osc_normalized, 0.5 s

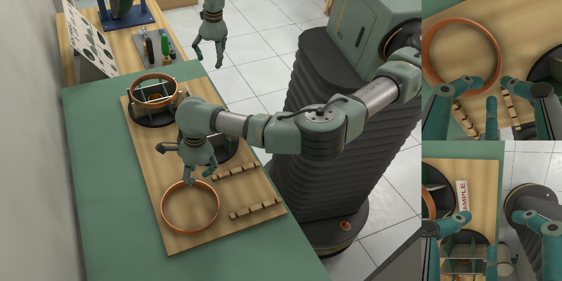R 471 -192 181, 0 0 -100, -95 31 0, 68, tips 0 -42 147, 36 21 147, -36 21 147. L 597 229 97, 0 -1 -100, 36 -93 1, 30, tips 0 23 147, 20 -12 146, -20 -11 146. Base. Camera 659 772 873, -12 -64 -76, -98 18 1

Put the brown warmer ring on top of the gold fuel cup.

[0.000, 0.000, 0.000, 0.000, 0.000, 0.000, 0.03, 0.000, 0.000, 0.000, 0.000, 0.000, 0.000, 0.000, 0.000, 0.000, 0.127, 0.231, -0.181, 0.005, 0.004, 0.068, 0.58, 0.000, 0.000, 0.000, 0.000, 0.000, 0.000, 0.000, 0.000, 0.000, 0.000, 0.000, 0.000]
